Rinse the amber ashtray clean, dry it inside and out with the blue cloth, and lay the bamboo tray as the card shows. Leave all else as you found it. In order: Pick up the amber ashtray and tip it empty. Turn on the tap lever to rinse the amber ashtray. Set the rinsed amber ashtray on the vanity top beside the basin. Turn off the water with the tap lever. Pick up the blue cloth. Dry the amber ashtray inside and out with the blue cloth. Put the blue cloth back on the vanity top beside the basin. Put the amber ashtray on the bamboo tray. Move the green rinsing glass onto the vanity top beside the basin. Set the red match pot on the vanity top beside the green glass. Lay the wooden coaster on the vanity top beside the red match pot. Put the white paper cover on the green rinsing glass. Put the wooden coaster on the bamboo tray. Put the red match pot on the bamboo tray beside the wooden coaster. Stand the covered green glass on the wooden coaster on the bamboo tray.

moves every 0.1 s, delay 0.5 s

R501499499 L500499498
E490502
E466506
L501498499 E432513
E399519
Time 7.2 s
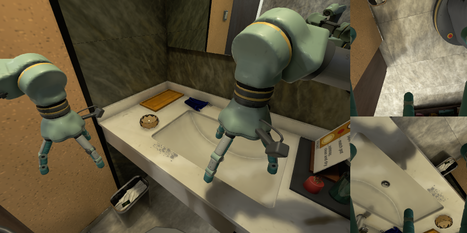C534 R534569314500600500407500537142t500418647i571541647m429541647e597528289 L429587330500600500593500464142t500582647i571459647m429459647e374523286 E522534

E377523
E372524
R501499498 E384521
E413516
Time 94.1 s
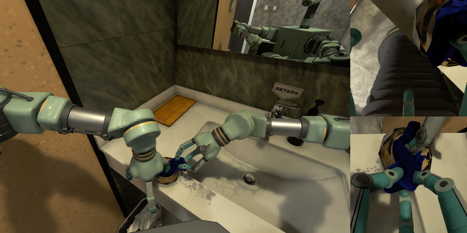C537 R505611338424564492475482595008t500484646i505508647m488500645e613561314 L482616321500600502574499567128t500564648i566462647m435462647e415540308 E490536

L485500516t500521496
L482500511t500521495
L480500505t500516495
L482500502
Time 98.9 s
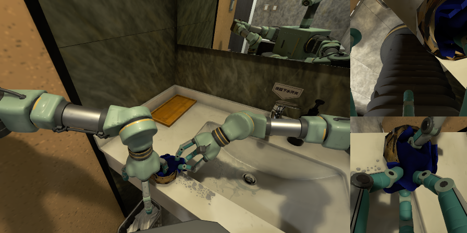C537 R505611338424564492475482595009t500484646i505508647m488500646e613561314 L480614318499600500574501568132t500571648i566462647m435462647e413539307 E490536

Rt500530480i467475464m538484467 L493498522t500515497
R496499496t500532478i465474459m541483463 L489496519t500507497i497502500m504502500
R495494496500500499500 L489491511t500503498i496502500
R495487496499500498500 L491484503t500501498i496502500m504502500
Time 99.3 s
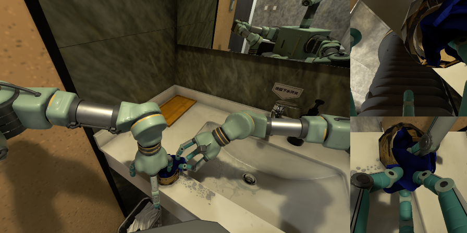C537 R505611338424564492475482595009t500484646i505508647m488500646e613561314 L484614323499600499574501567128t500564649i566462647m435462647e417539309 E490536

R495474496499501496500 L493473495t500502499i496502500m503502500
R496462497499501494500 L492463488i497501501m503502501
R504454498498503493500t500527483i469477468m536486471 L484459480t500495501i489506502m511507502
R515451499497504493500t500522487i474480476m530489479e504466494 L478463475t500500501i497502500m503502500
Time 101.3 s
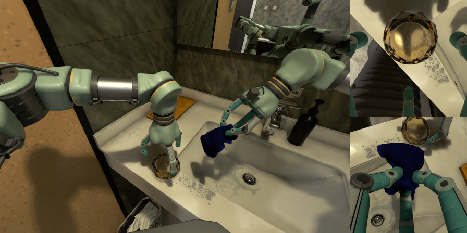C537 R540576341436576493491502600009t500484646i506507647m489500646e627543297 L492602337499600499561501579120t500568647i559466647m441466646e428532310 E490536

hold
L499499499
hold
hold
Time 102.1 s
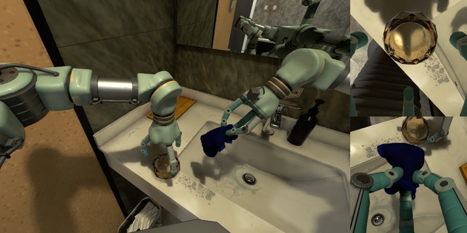C537 R540576341436576493491502600008t500484646i506507647m489500646e627543296 L492602337499600499561501579120t500568647i559466647m441466646e428532310 E490536

hold
hold
hold
hold
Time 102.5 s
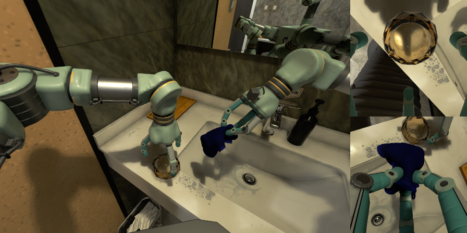C537 R540576341436576493491502600008t500484646i506507647m489500646e627543296 L492602337499600499561501579120t500568647i559466647m441466646e428532310 E490536

hold
hold
hold
hold
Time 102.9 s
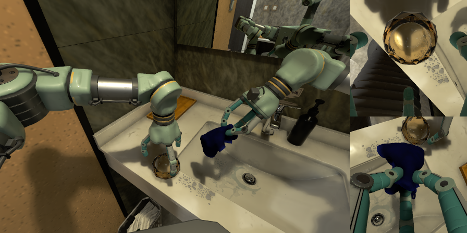C537 R540576341436576493491502600008t500484646i506507647m489500646e627543296 L492602337499600499561501579120t500568647i559466647m441466646e428532310 E490536

hold
hold
hold
hold
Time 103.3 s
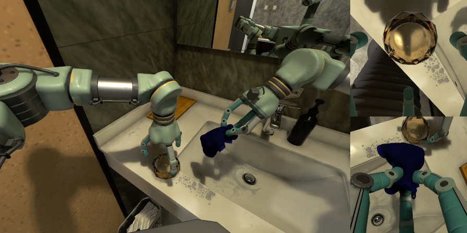C537 R540576341436576493491502600008t500484646i506507647m489500646e627543296 L492602337499600499561501579120t500568647i559466647m441466646e428532310 E490536

hold
hold
hold
hold
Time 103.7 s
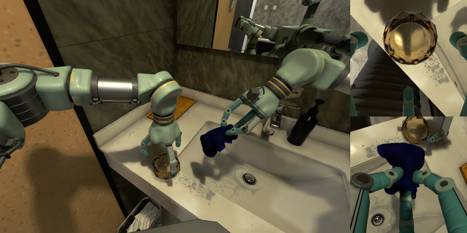C537 R540576341436576493491502600008t500484646i506507647m489500646e627543296 L492602337499600499561501579120t500568647i559466647m441466646e428532310 E490536

hold
L499490500
L498480500t500504500i504498500m496498500
L493464499t500507500i507496500m493496500
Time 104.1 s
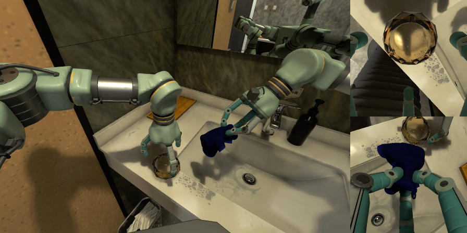C537 R540576341436576493491502600008t500484646i506507647m489500646e627543296 L492602337499600499561501579120t500568647i559466647m441466646e428532310 E490536

L485454495500502499500
L471459484501504499500
R497498498 L458472471501507499500
R489499498 L448486462500508500500
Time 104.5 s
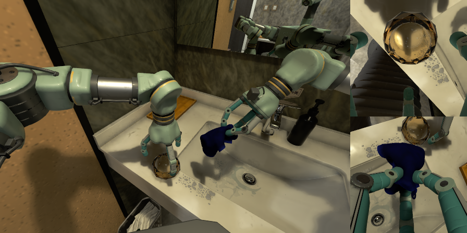C537 R540576341436576493491502600008t500484646i506507647m489500646e627543296 L492600337499600499562501579121t500569647i559466647m441466647e428531310 E490536

R478500498501499500500e490494512 L444493458500509500500
R461502498502498500500 L444496458500509500500
R445504497503497500500 L446497459500508499500
R433505496503496500500 L455498466500507499500
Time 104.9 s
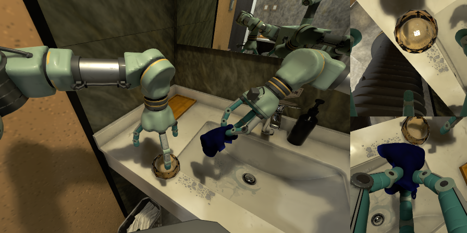C537 R540576341436576493491502600008t500484646i506507647m489500646e627543296 L485588333500600500564500577135t500575647i566462647m434462646e420523305 E490536

R428505496504496500500 L466498474500505500500
R427506496504496500500e453490541 L481499485
R427507495504496501500t500528483i468477468m536485471e449492540 L491499492
R428510494504495501500t500527484i469478470m535486473e446493538
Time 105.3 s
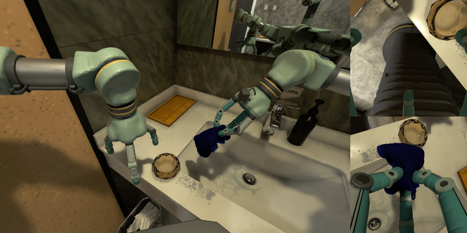C537 R530577341436576493489500599008t500484646i506507647m489500646e622541302 L467586320500600501571499570136t500575647i566462647m434462646e401521295 E490536

R430515493504495501500t500529481i466476465m538485468e443498536
R437524493504496502500t500532478i464475460m540483463e448506531
R447533493503496503500
R466543495503496505500
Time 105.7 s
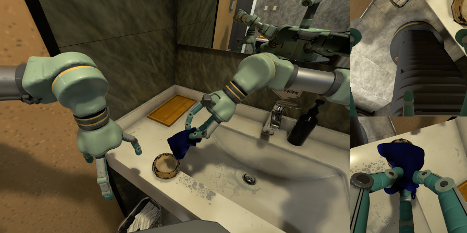C537 R507579340437577493485496599008t500484646i506508647m489500646e608538315 L459586314500600501575499567136t500575647i566462647m434462646e393522289 E490536

R485547497503496507500
R505547500503497508500t500529481i467476465m538485468
R519541501503497508500t500525485i471479472m533487475
R530530502502498507500t500519490i478482481m527491483
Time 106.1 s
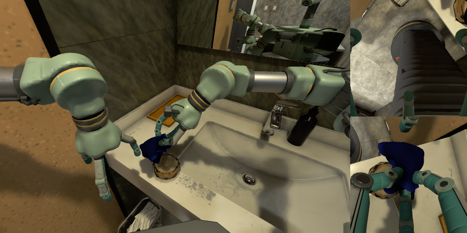C537 R486587338436576493480492598008t500484646i505508647m489500646e592538325 L459586314500600501574499567136t500575647i566462647m434462646e393522289 E490536

R536519502502498507500t500516492i481484485m523493487
R540511502501498506500
R541507502501498505500
R536506502501499504500
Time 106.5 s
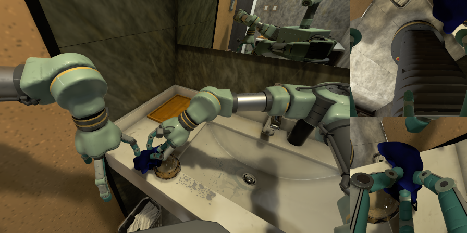C537 R484601338430571492477487596009t500484646i505508647m488500646e593550326 L459586313500600501574499567136t500575647i566462647m434462646e393522289 E490536

R529506502501499503500t500518491i479483483m525492485
R519505501t500521488i475481478m529490481
R511504500t500525485i472479473m532488476
R505502499t500527483i469477469m535486472
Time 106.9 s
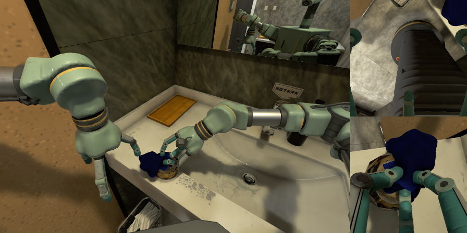C537 R495607339426566492476484596010t500483646i505508647m488500646e605558320 L459586313500600501574499567136t500575647i566462647m434462646e393522289 E490536

Rt500530480i466476464m538485467
Rt500532478i464474459m541483463
Rt500530480i466475463m539484467
Rt500525485i471478472m533487475
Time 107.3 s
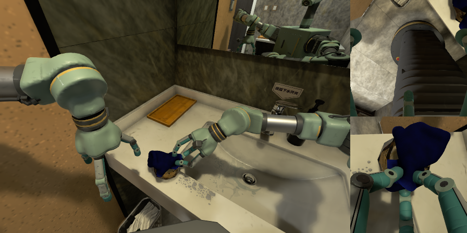C537 R503609340424564492475483595009t500484646i505508647m488500646e611561315 L459586314500600501574499567136t500575647i566462647m434462646e393522289 E490536

Rt500519490i477482480m527491483
Rt500516492i482484485m523494487 L502501501
R499500499 L507505504
R499501499t500520489i477482480m527491483 L516513511500501500500
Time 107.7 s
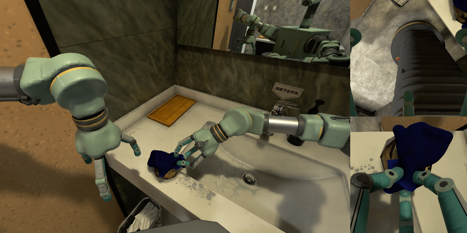C537 R504609340424564492475483595008t500484646i505508647m488500645e611561315 L459586314500600501574499567136t500575647i566462647m434462646e393522289 E490536

R498503499t500523487i474480476m531489479 L526523518
R498503499t500526484i471478471m534487474 L532532523
R498503498t500529482i468476467m537486470 L534538523499501500500
R498503498t500531479i465475461m539484465 L528540519
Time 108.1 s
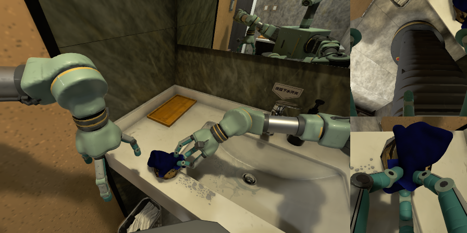C537 R504609340424564492475483595010t500483646i505508647m488500646e611561315 L459587314500600501574499567136t500575647i566462647m434462646e394522290 E490536

Rt500532478i464474459m540483463 L517539511
L509535505
L505530502
L506523501
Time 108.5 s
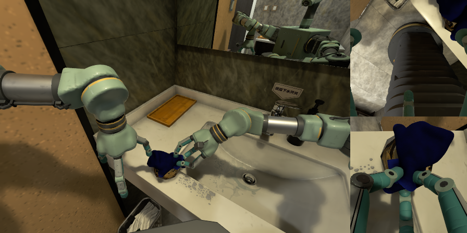C537 R503610340424564492475483595009t500484646i505508647m488500645e611562315 L468596321500600500575500566136t500575647i566462647m434462646e402527299 E490536

L507518502
L507515502
L507513501
L506512501
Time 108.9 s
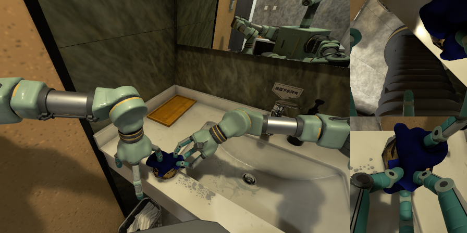C537 R503610340424564492475483595008t500484646i505508647m488500645e611562315 L473608324500600499575500566136t500575647i566462647m434462646e407535304 E490536

L506512501
L504511501t500501500
L503510500
L502508500
